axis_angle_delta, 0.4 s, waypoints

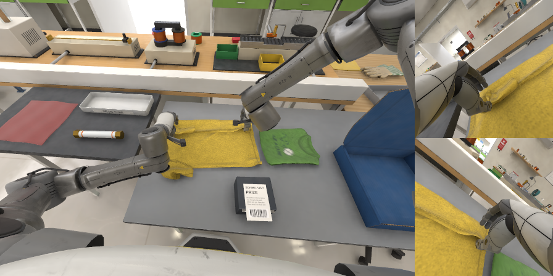R 647 -111 60, 15 1 -99, 99 6 15, 36, tips 14 24 134, 25 77 135, 7 77 135, -11 77 131. L 588 202 62, 38 3 -92, -92 -8 -38, 36, tips 14 -25 134, 24 -77 136, 6 -77 135, -11 -77 132. Base. Head 6 53. Camera 130 9 618, 60 6 -80, 10 -100 0

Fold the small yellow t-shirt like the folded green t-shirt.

right position: -8.4 -1.2 9.2; rotation: -0.13 0.81 0.57 15.3; gripper: 3.7; thumb: 0.0 0.0 0.0; index: 0.0 0.1 0.1; ring: 0.0 0.0 0.0
left position: -6.4 1.3 9.1; rotation: 0.02 0.91 -0.41 24.8; gripper: 3.6; thumb: 0.0 0.0 0.0; ring: 0.0 0.0 0.0
base: -0.1 0.0 0.0
head: 0.0 -0.1
